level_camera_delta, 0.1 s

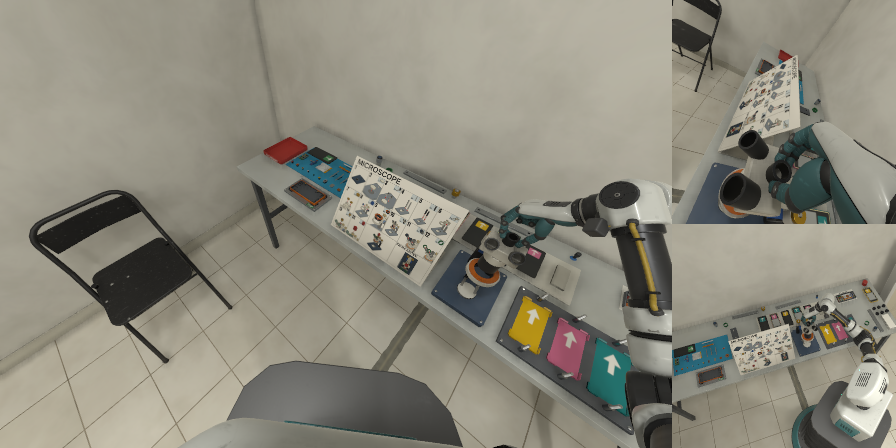R 441 488 372, -9 100 -3, -54 -2 84, 21, tips 16 29 125, 24 65 125, 7 65 125, -10 43 56, -22 42 51. Base. Camera 783, 0 76 65, 100 0 0

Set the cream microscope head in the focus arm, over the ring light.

R499513499499499500485t505533486i497482493m499484492r500500500l500500500 B500500500
